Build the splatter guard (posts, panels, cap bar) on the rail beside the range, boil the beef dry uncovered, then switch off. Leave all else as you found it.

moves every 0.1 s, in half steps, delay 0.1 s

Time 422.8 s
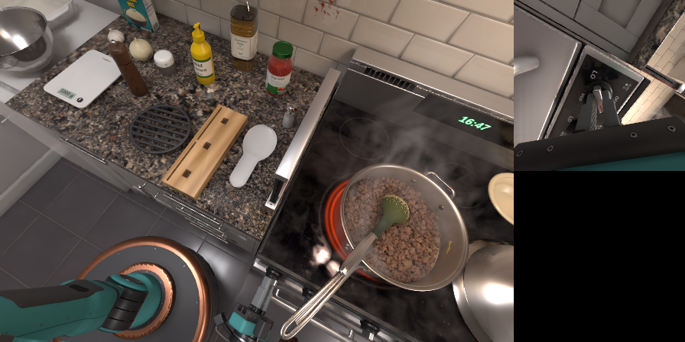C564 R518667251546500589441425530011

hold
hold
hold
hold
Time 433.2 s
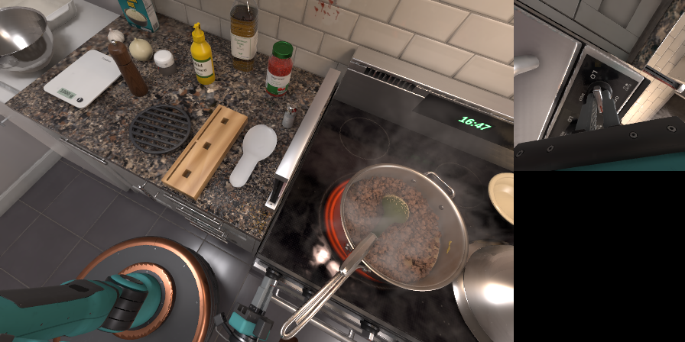C564 R518667251546500589441425530011

hold
hold
hold
hold
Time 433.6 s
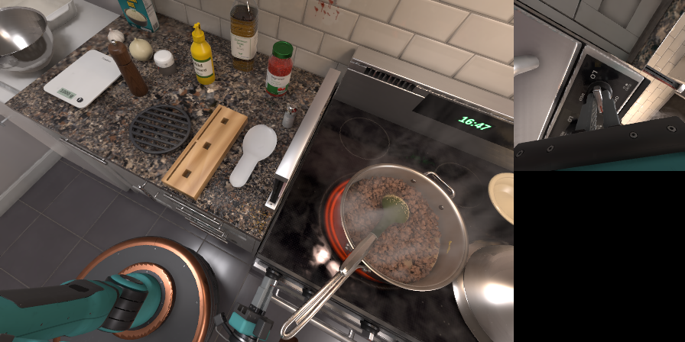C564 R518667251546500589441425530011

hold
hold
hold
hold
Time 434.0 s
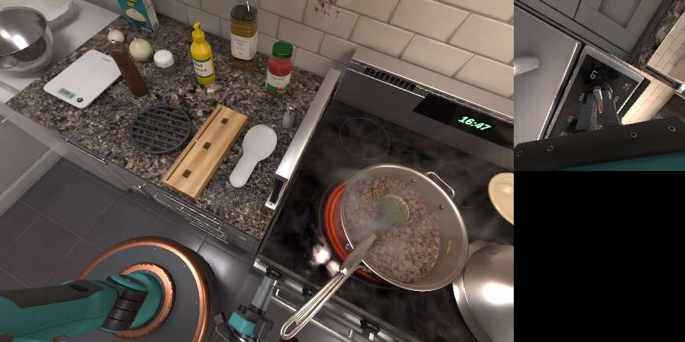C564 R518667251546500589441425530011

hold
hold
hold
hold
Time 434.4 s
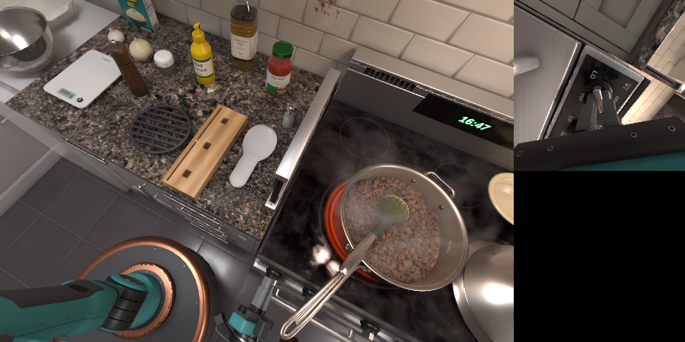C564 R518667251546500589441425530011

hold
hold
hold
hold
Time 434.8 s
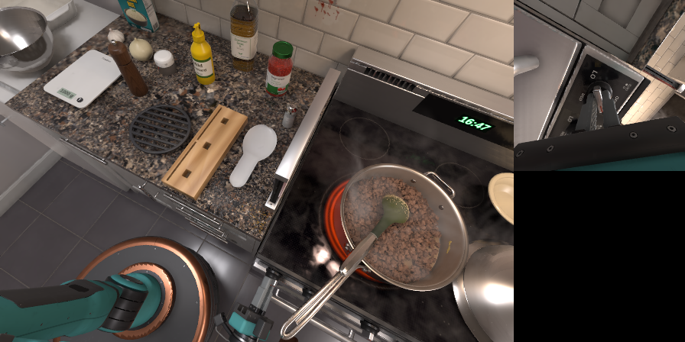C564 R518667251546500589441425530011

hold
hold
hold
hold
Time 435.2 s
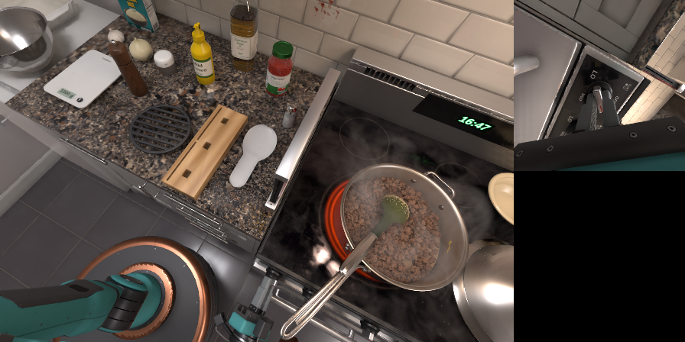C564 R518667251546500589441425530011

hold
hold
hold
hold
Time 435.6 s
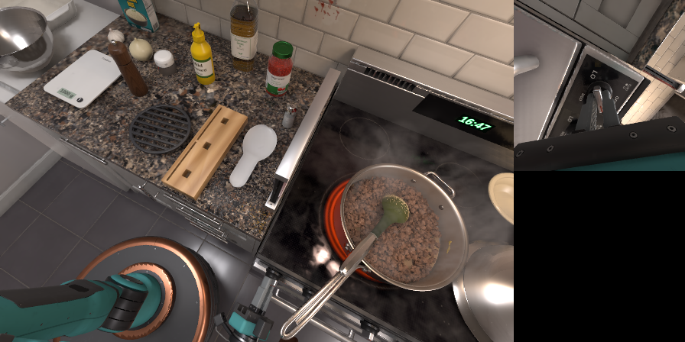C564 R518667251546500589441425530011

hold
hold
hold
hold
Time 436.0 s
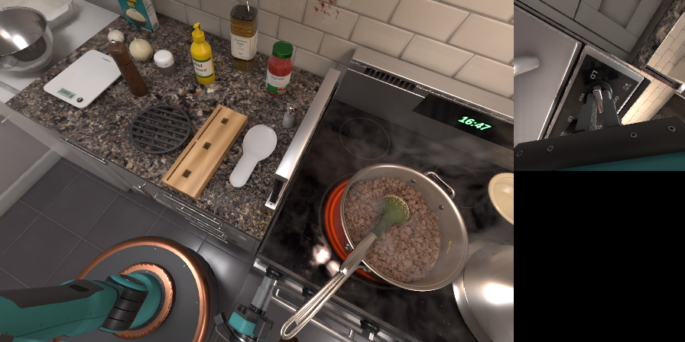C564 R518667251546500589441425530011

hold
hold
hold
hold
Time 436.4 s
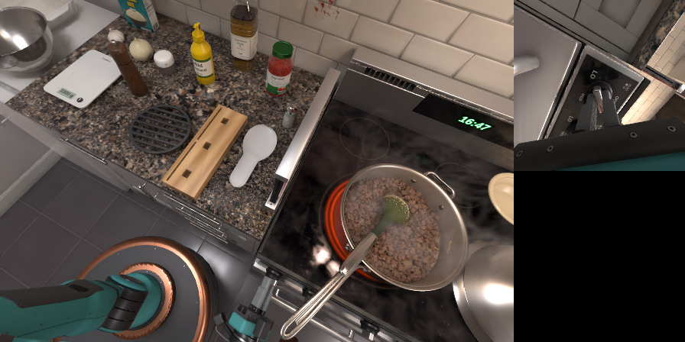C564 R518667251546500589441425530011

hold
hold
hold
hold
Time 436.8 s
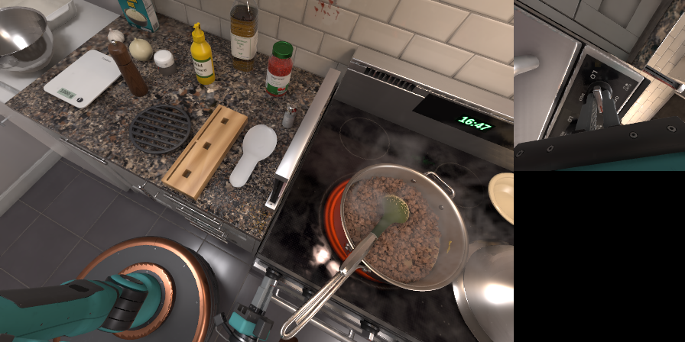C564 R518667251546500589441425530011

hold
hold
hold
hold
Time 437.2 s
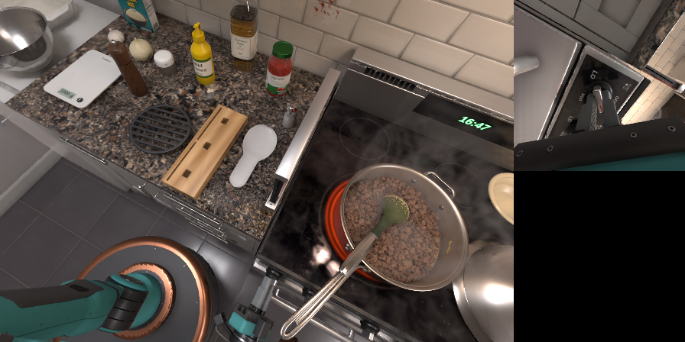C564 R518667251546500589441425530011

hold
hold
hold
hold
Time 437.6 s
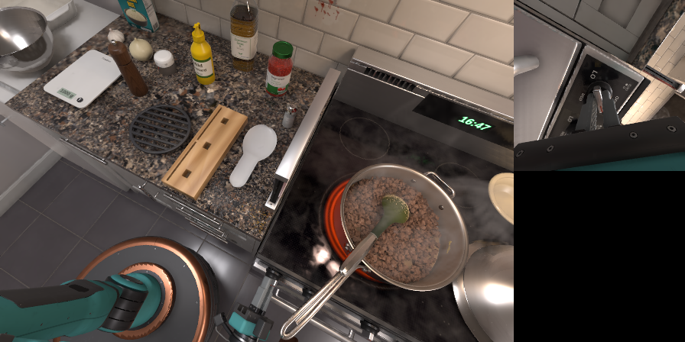C564 R518667251546500589441425530011

hold
hold
hold
hold
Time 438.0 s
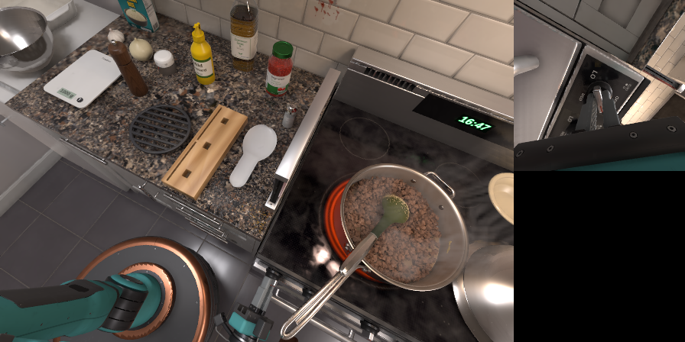C564 R518667251546500589441425530011

hold
hold
hold
hold
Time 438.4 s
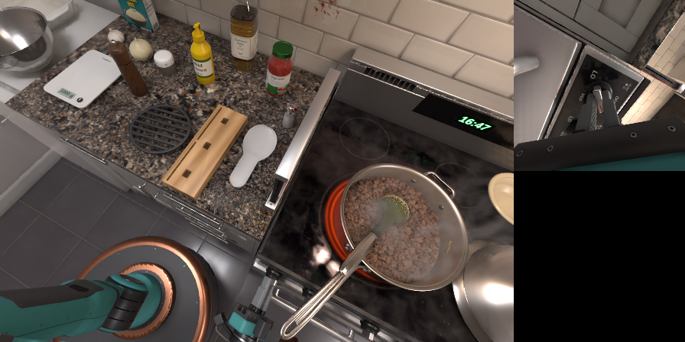C564 R518667251546500589441425530011

hold
hold
hold
hold
